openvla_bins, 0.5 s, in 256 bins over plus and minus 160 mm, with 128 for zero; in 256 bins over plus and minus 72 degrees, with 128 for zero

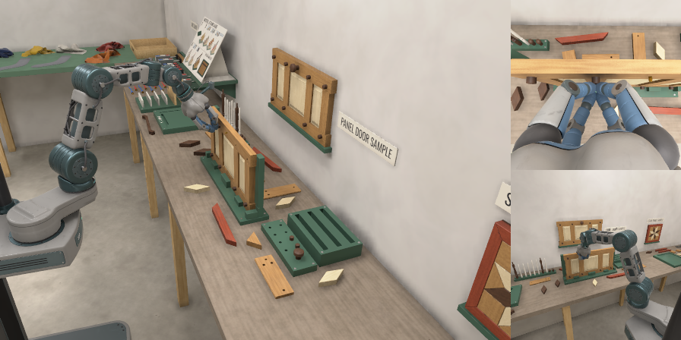R -169 -171 1651, 51 63 58, -28 76 -58, 5, tips 0 -12 159, 12 0 159, 0 11 160, -10 0 160. Base. Camera 888, 2 -87 -49

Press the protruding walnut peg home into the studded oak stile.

131 128 128 128 128 128 0 128 152 107 95 128 93 128 95 93 161 128 94 128 128 128
